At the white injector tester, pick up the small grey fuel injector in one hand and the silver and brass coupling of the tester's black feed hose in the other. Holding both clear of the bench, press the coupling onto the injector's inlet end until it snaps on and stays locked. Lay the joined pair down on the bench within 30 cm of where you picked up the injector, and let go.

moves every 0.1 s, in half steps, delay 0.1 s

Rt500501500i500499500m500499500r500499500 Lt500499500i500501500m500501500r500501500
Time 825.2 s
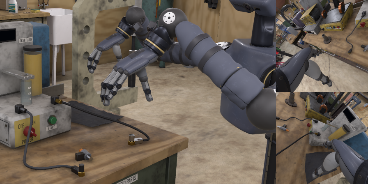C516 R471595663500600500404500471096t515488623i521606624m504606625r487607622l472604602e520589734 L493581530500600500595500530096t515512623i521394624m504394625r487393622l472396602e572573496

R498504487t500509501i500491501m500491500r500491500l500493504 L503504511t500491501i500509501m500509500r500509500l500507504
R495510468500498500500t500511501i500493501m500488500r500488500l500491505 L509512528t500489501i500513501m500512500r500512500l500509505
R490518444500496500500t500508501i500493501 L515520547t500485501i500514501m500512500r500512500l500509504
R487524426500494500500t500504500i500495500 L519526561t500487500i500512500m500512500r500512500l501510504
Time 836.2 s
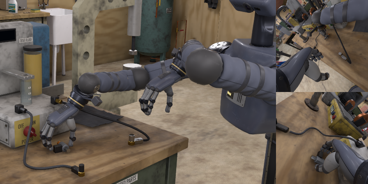C516 R438645599499600503414500449053t515513624i521579625m504581625r487581622l473582609e500608680 L516613606500600500596500530059t515490624i521417626m504416625r488416622l472413609e540559533

R501508498t500504500i500495500m500495500r500495500l500496500
R500504500t500504500i500495500m500495500r500495500l500496500
Rt500504500i500495500m500495500r500495500l500496500
Rt500499500i500501500m500495500r500495500l500496500
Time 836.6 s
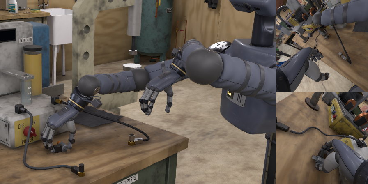C516 R438646599499600503414500449045t515515624i521575625m504575625r487575622l473577609e500608680 L516613606500600500596500530059t515490624i521417626m504416625r488416622l472413609e540559533

Rm500495500r500495500l500496500
Rm500495500r500495500l500496500
Rm500495500r500495500l500496500
Rm500495500r500495500l500495500
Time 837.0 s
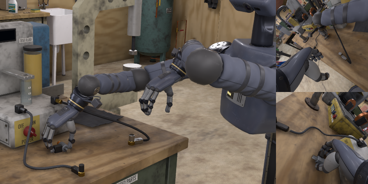C516 R438647599499600503414500449044t515514624i521576625m504569625r487569622l473572609e500608680 L516613606500600500596500530059t515490624i521417626m504416625r488416622l472413609e540559533

Rm500495500r500495500l500495500
Rm500495500r500495500l500495500
Rm500495500r500495500l500495500
Rm500495500r500495500l500495500
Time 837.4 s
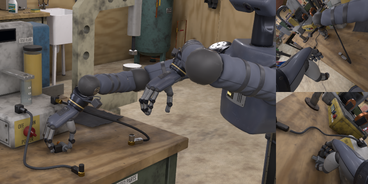C516 R438647599499600503414500449041t515514624i521576625m504564625r487564622l473567609e500608680 L516613606500600500596500530059t515490624i521417626m504416625r488416622l472413609e540559533

Rm500495500r500495500l500495500
Rm500494500r500495500l500495500
Rm500494500r500495500l500494500
Rm500494500r500494500l500494500
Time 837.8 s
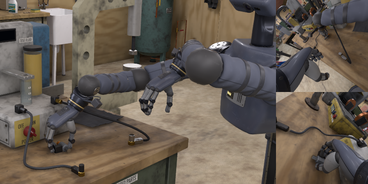C516 R438646599499600503414500449038t515514624i521576625m504557626r487557622l472560609e500608680 L516613606500600500596500530059t515490624i521417626m504416625r488416622l472413609e540559533

Rm500494499r500494500l500494500
Rt500507500i500498500m500499499r500505500l500504500
Rt500512499i500495500m500499499r500506500
Rt501515498i500494499
